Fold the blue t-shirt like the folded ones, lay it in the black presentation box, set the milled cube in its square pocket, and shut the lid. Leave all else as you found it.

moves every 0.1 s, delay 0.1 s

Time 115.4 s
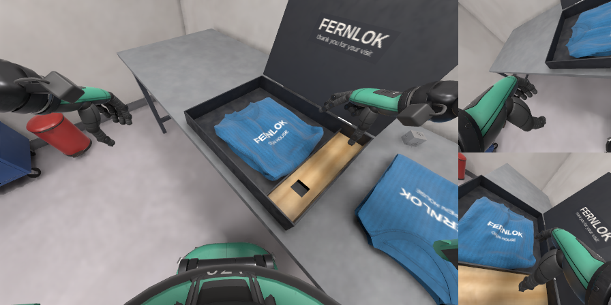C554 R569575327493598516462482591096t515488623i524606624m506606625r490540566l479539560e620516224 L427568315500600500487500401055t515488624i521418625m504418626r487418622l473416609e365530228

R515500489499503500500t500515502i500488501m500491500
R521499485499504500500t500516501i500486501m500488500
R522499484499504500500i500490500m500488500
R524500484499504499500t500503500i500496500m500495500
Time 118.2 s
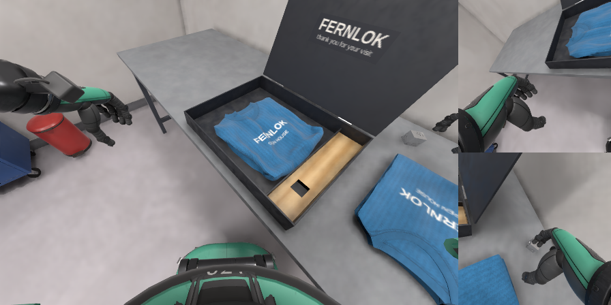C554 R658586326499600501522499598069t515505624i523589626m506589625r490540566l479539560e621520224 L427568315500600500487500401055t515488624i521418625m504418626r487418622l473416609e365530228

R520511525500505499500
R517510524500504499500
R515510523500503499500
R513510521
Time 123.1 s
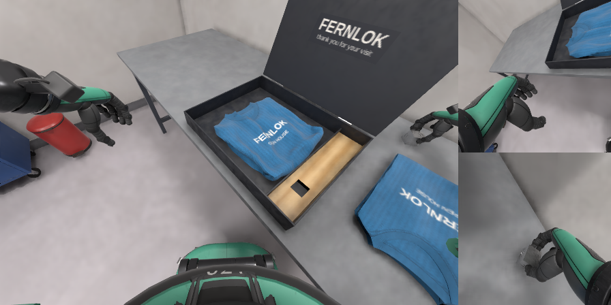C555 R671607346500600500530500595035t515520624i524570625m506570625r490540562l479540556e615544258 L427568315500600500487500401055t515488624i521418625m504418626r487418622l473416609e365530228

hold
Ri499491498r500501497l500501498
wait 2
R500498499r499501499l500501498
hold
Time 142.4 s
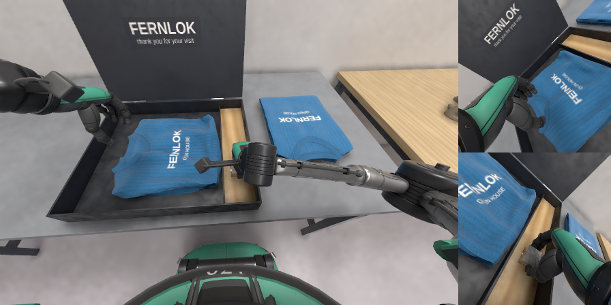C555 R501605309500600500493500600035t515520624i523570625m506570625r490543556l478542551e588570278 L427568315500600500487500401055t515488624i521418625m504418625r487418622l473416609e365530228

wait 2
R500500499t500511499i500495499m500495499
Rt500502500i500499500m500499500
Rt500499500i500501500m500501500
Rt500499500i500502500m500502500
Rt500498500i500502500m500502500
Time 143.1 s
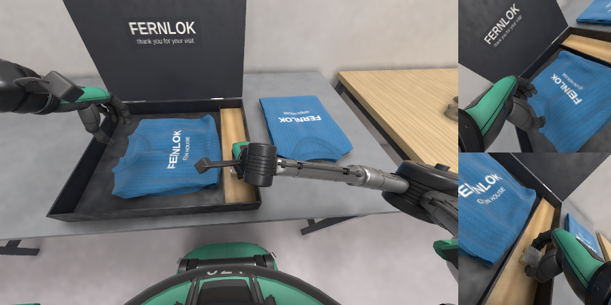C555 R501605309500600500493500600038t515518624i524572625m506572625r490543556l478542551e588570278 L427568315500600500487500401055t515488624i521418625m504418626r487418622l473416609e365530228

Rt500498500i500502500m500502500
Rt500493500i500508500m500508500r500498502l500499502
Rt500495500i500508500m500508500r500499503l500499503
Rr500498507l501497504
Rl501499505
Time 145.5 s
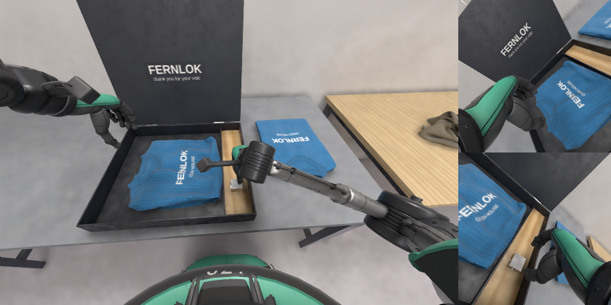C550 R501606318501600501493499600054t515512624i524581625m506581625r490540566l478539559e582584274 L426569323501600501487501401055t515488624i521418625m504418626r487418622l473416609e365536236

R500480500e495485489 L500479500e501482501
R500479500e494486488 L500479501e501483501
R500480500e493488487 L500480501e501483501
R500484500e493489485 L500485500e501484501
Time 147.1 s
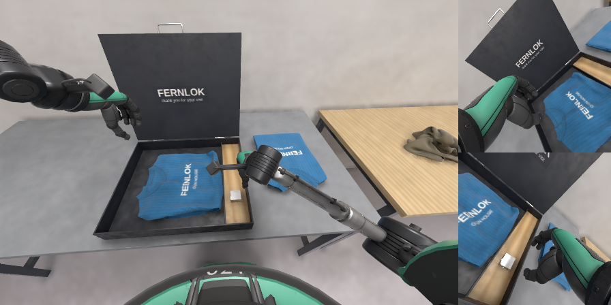C548 R506609322501600500493500600054t515512624i524581625m506581625r490540566l478539559e581591267 L427565333501600508490508401034t515475623i521427625m504425625r487427622l473425609e367541244

R517496501500501501500 L504475517509498499500t500501501i500501500m500501500
R518496501 L504474519509498499500t501484496i500508498m500503498
R519496500 L504474521510498499500t500500501i500501500m500501500
R519496501 L505474522510498500500t500504501i500499501
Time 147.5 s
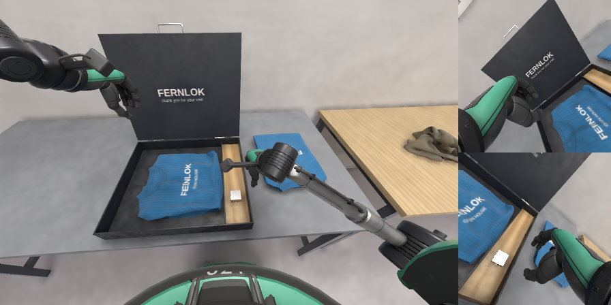C547 R513607322500600500494500600054t515512624i524581625m506581625r490540566l478539559e587588264 L429555342501598520493520402022t516468623i521434624m504430624r487429622l472428609e369543250

R521497501 L505474524510497500500i500496501m500500501
R522496502 L506474526511497499500
R522496502 L506474527511497499500
R522496502 L505474528512497500500
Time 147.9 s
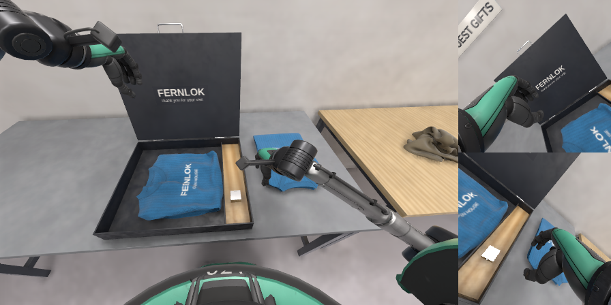C548 R522606323500600500494500600054t515512624i524581625m506581625r490540566l478539559e594585260 L431544352501594535497535406031t515476625i521430625m504430625r487429622l472428609e373546259

R523496502e522483490 L506474529512498500500
R524496502 L506475531511498500500
R524496502 L507475532510498500500
R524496503 L508474534510498500500e517496524
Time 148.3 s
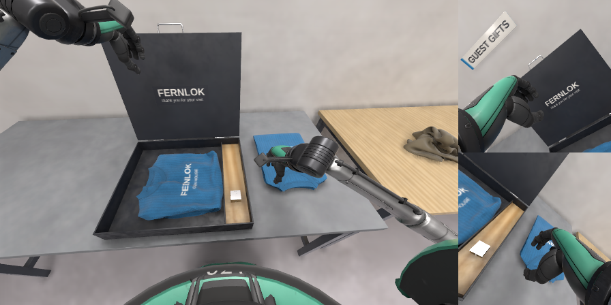C548 R532605324500600500494500600054t515512624i524581625m506581625r490540566l478539559e603578256 L434533366500588548500548412031t515476625i521430625m504430625r487429622l472428609e378547269

R524496503 L508474535510498500500e518495523
R524496503 L507475535509498500500e520495523
R524497503 L507478535509498500500e521496522
R523498503 L507480536510498500500e520495520
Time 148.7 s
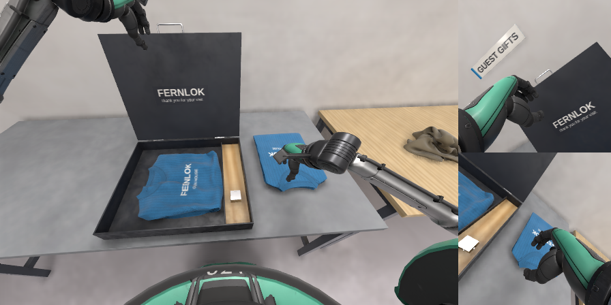C548 R541603325500600500494500600054t515512624i524581625m506581625r490540566l478539559e610570250 L437522380498581559502559419031t515476625i521430625m504430625r487429622l472428609e386545279

R522498504 L507483536510498500500
R522497504 L505486535509498500500
R522498504 L504492534508498500500
R521499504 L503496533508499500500
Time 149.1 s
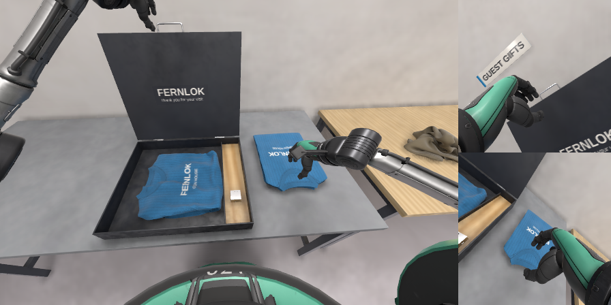C548 R551602326500600500494500600054t515512624i524581625m506581625r490540566l478539559e616560246 L440515396496573568504568427031t515476625i521430625m504430625r487429622l472428609e395542287

R519500504501500500500 L502499532506499500500
R518499504 L501500532505499500500
R517499504e506471496 L501501530504500500500
R515499504 L500502528503500500500
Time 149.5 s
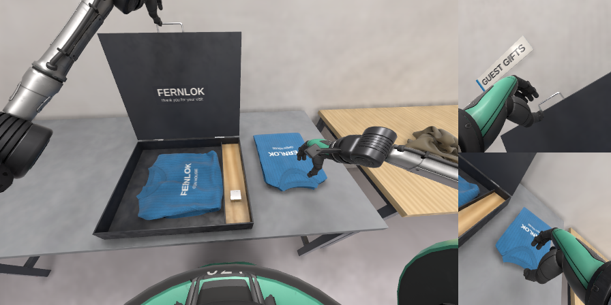C548 R559602328500600501494499600054t515512624i524581625m506581625r490540566l478539559e620547243 L441514409495568573504574432031t515476625i521430625m504430625r487429622l472428609e403541292

R513500504 L499502526503500500500
R514500503 L499503525503500500500
R513500503 L499503523503500500500
R511500502 L499504519
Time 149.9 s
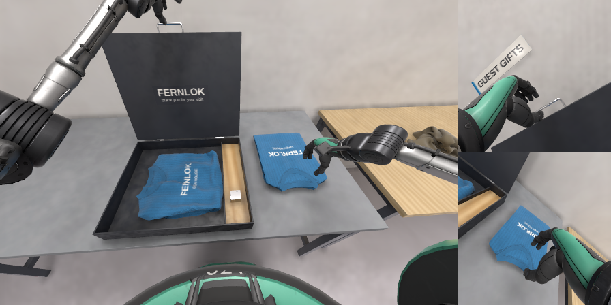C548 R564602330500600500494499600054t515512624i524581625m506581625r490540566l478539559e621546240 L441515420495565576504576435031t515476625i521430625m504430625r487429622l472428609e411539296

R506499502 L499503511
hold
L499500500
hold
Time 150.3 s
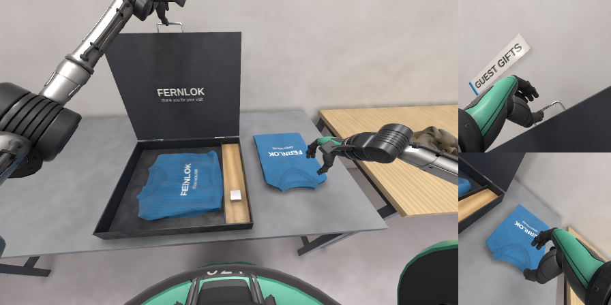C548 R567602331500600500494499600054t515512624i524581625m506581625r490540566l478539559e620549238 L441516424495564576504577436031t515476625i521430625m504430625r487429622l472428609e416537298

hold
hold
L500501502
R500500500 L500503504
L501505506
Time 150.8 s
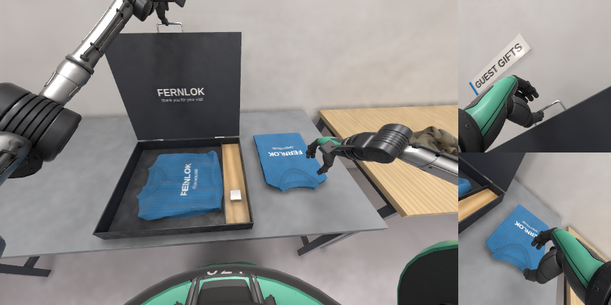C548 R566602331500600501494499600054t515512624i524581625m506581625r490540566l478539559e620549238 L441516425495564576504577436031t515476625i521430625m504430625r487429622l472428609e416537298

L501506507
L502506508
L502506508
L501506508501499500500
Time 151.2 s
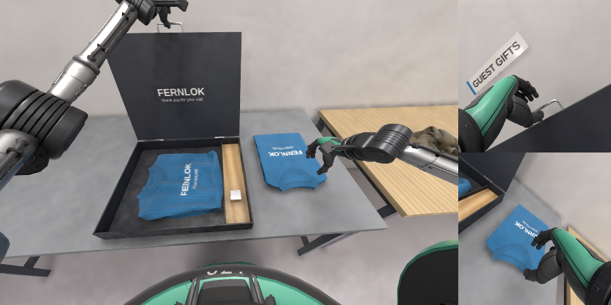C548 R567602331500600501494499600054t515512624i524581625m506581625r490540566l478539559e620549238 L441519428495564576504576436031t515476625i521430625m504430625r487429622l472428609e419536299

L501506508
L501505507
L501503505
L500502502
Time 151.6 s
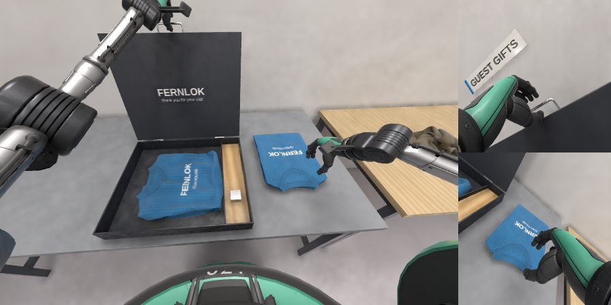C548 R567602331500600501494499600054t515512624i524581625m506581625r490540566l478539559e620549238 L442522431495564577504577436031t515476625i521430625m504430625r487429622l472428609e423535300

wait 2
L500500500
hold
Lt500496500i500503500m500503500r500504500l500503500
Lt500494500i500505500m500505500r500506500l500505500
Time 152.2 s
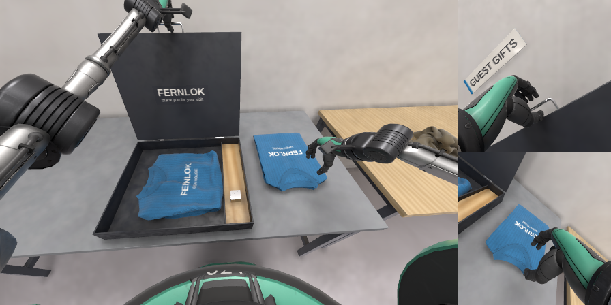C548 R567602331500600501494499600054t515512624i524581625m506581625r490540566l478539559e620549238 L442522432494564577505577436031t515476625i521430625m504430625r487429622l472428609e424535300

L500501500i500505500m500505500r500506500l500505500
L500501501t500495500i500505500m500505500r500506500l500505500
L500502501t500496500i500505500m500505500r500506500l500506500
Lt500496500i500505500m500505500r500506500l500506500
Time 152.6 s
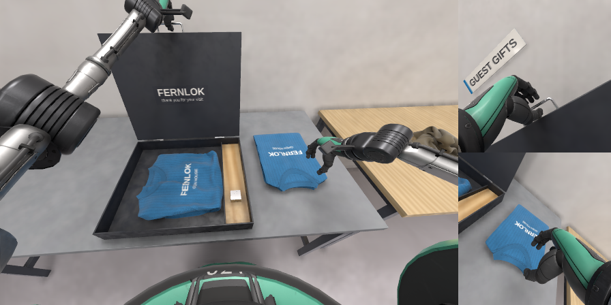C548 R567602331500600501494499600054t515512624i524581625m506581625r490540566l478539559e620549238 L442523432494564577505577436019t515470625i521436625m504436625r487436622l472433609e424535300

L500503500t499495500i500505500m500505500r500506500l500506500
Lt499495500i500505500m500505500r500506500l500506500
L499503501499501499500t500495500i500506500m500505500r500506500l500506500
Lt500495500i500506500m500505500r500506499l500506500
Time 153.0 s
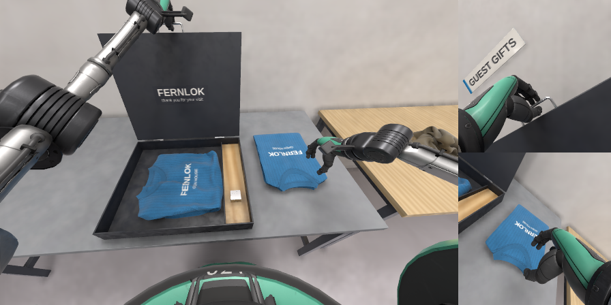C548 R566602331500600501494499600054t515512624i524581625m506581625r490540566l478539559e620549238 L442524432494564577504577436008t515465625i521442626m504442625r487443622l472441610e424535300

L500502500500500500500t500495500i500506500m500505500
L501501500t500497500i500502500m500501500
L500501500t501492497i500504498m500501499r500503500l501503499
Lt502484493i499508496m501503498l501502499
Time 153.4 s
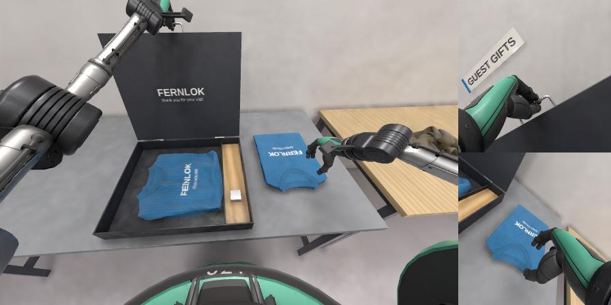C548 R567602331500600501494499600054t515512624i524581625m506581625r490540566l478539559e620549238 L442525432495564577504577436000t515460625i521448626m504447626r487449621l472446610e425535300

L500501500t503476488i499512494m501506497l501503499
L500500500l501502499
Lt503478490i499512495r500501500
hold
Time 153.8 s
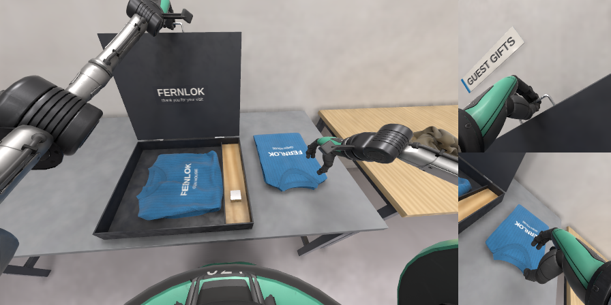C548 R567602331500600501494499600054t515512624i524581625m506581625r490540566l478539559e620549238 L442525432495564576504577436000t515456623i522449625m505449624r487452621l471446610e425536300

hold
hold
Lm500504498
L500497499
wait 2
L500495494
L500494488
L501493484e480507495
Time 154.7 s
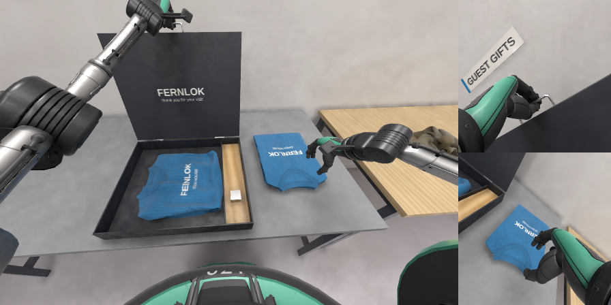C548 R566602331500600500494500600054t515512624i524581625m506581625r490540566l478539559e620549238 L442525432495564577504577436000t514456623i523450625m504450624r487452621l471446609e424536300

L501492482
L501492480
L502492478
L502491476
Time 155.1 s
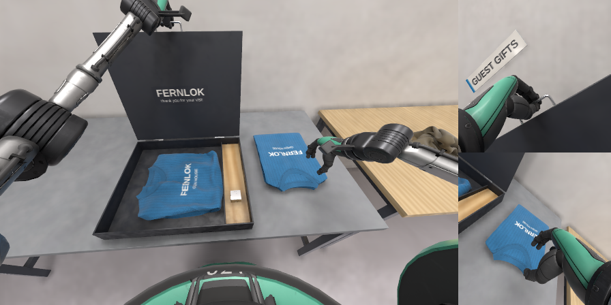C548 R567602331500600500494500600054t515512624i524581625m506581625r490540566l478539559e620549238 L442523425495564577504577436000t514457623i523450625m504450624r487452621l471446609e416540297

L502491474
L502491473
L502492472
L502492470
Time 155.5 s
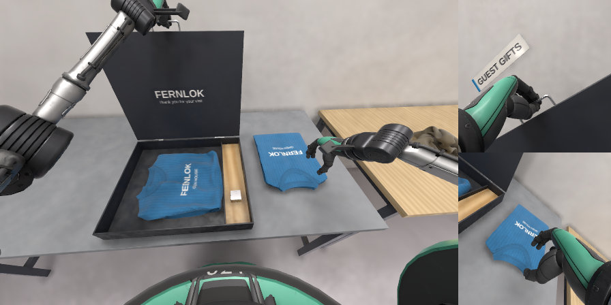C548 R567602330500600500494500600054t515512624i524581625m506581625r490540566l478539559e620549238 L443521415495564577505577436000t514457623i522450625m504450624r487452621l471446609e408544294

L503493469
L503493469
L503494468499500500500e483502489
L503495467e483502488
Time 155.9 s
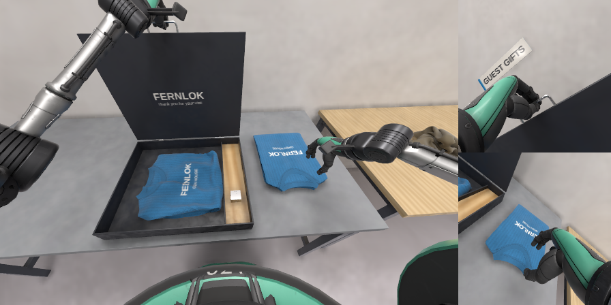C548 R567602330500600500494500600054t515512624i524581625m506581625r490540566l478539559e620549238 L444520404495564577505577436000t514457623i522451625m504450624r487452621l471446609e401548289

L503495467e485502489
L503496467e486504489
L503497468500500500500e487504489
L503497468e488503489
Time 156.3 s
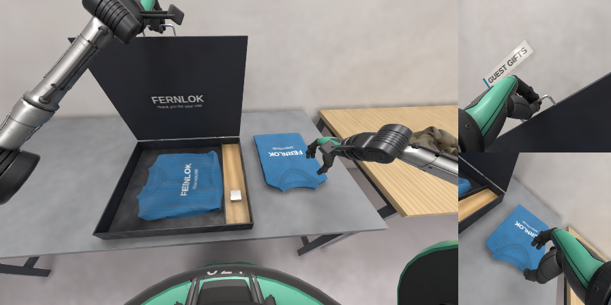C548 R567602330500600500494500600054t515512624i524581625m506581625r490540566l478539559e620549238 L444521391495564576505576436000t514457623i522451625m504450624r487452621l471446609e395550284

L503498468e488502489
L503499469e489502489
L504499470e490501490
L504499472t504477489r500501500e490501490
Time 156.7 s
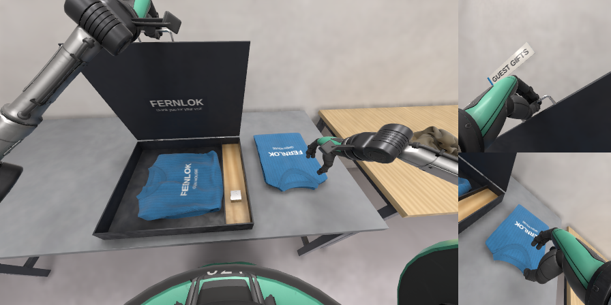C548 R567602330500600500494500600054t515512624i524581625m506581625r490540566l478539559e620549237 L445522379495564577505577436000t514457624i522451624m504451623r487452621l471447609e389552279

L503501473r501503499e490501490
L503501474
L502501476r501503499
L502501478
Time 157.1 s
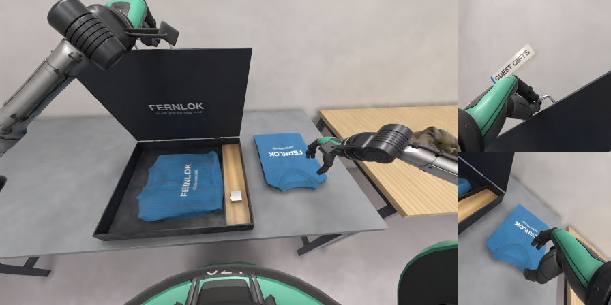C548 R567602330500600500494500600054t515512624i524581625m506581625r490540566l478539559e620549237 L446524369495564577505577436000t514458624i522451624m504451623r487453621l471446609e385553274

L502501480
L502502482
L502501484
L502500489
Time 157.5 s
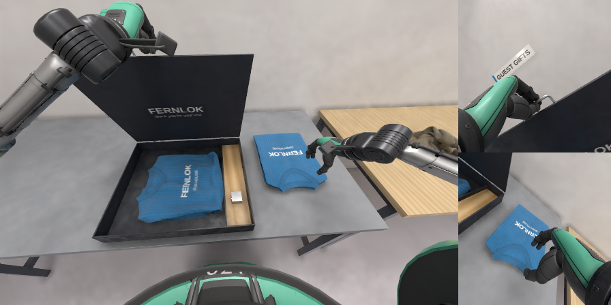C548 R567602330500600500494500600054t515512624i524581625m506581625r490540566l478539559e620549237 L446526362496564577505577436000t514458624i522451624m504451623r488454621l471447609e383554271

hold
hold
hold
L501500497
L502502495500499501500
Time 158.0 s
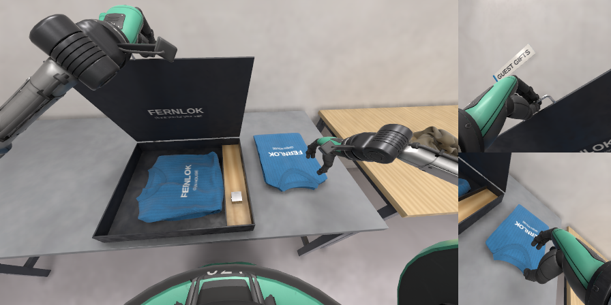C548 R567602330500600500494500600054t515512624i524581625m506581625r490540566l478539559e620549238 L447527360495564576505577436000t514457624i522451624m504451623r488454621l471447609e382554270

L502503494
L502502495
L501501497
hold
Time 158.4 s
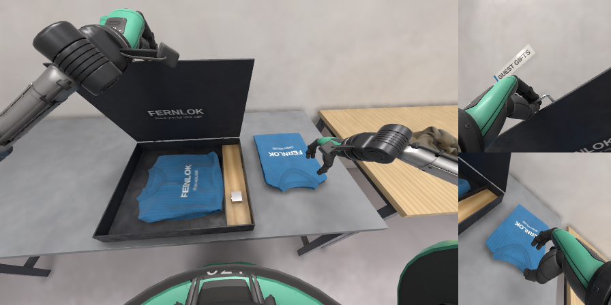C548 R567602331500600501494499600054t515512624i524581625m506581625r490540566l478539559e620549238 L447528359494564577504577436000t514457623i522451624m504450624r488454621l471446609e382555270

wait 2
L501500500
L501499502 B498500500
L501499503 B497500500
L500499504 B495500500
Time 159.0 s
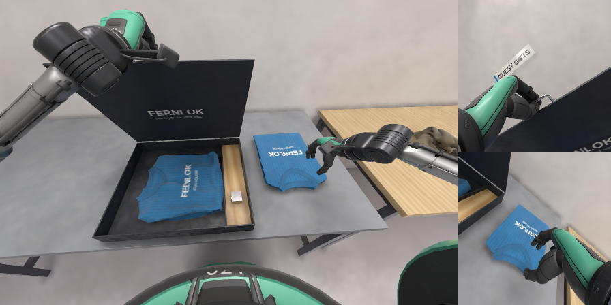C548 R567602331500600500494500600054t515512624i524581625m506581625r490540566l478539559e620549238 L447528359494564576504577436000t514456623i522451625m504450624r488455621l471446609e382555270

L500499505 B494500500
L500499506 B493500500
L500499507i497511495 B492500500
L500499509 B490500500
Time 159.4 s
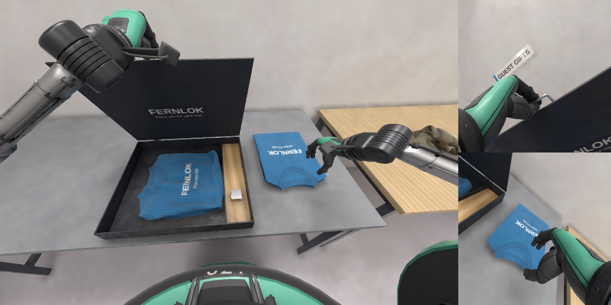C548 R567602331500600501494499600054t515512624i524581625m506581625r490540566l478539559e620549238 L447528361494564576504577436000t514456623i522451625m504450624r488455621l471446609e383555271

L500499510 B489500500
L500499511 B488500500
L500499512e503498505 B487500500
L499499513 B486500500
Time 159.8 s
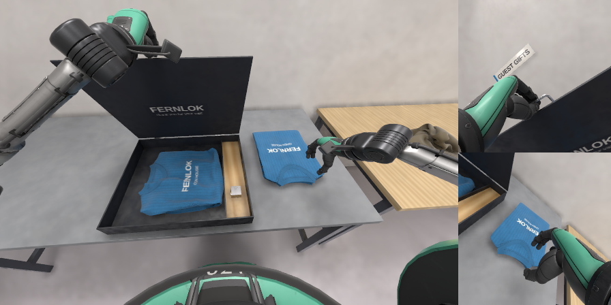C548 R567602331500600501494499600054t515512624i524581625m506581625r490540566l478539559e620549238 L447528366494564576504576436000t513456623i519450625m504450624r488455621l471446609e384555273

L499499514 B486500501
L499498515 B485500501
L499498515 B484500500
L499499516 B483500500
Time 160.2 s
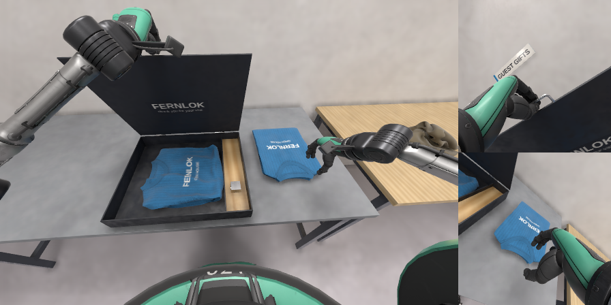C548 R566602331500600501494499600054t515512624i524581625m506581625r490540566l478539559e620549238 L446528372494564576504576436000t513456623i519449625m504450624r488455621l471446609e386555275

L499499515 B483500500
L499499516 B483500500
L498499517 B483500500
L499498517 B482500501
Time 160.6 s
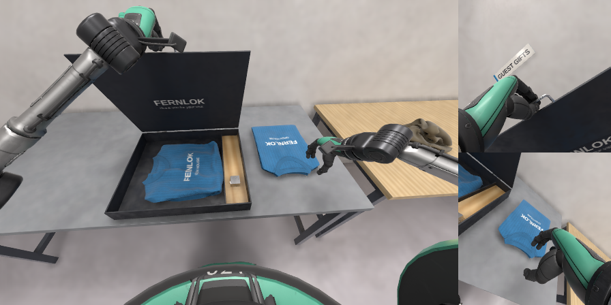C548 R567602331500600501494499600054t515512624i524581625m506581625r490540566l478539559e620549238 L446528379494564576504576436000t513456623i519449625m504450624r488455621l471446609e389555278

L499499517 B482500501
L498499516 B483500500
L498499516e505496506 B483500500
L498499517 B483500500
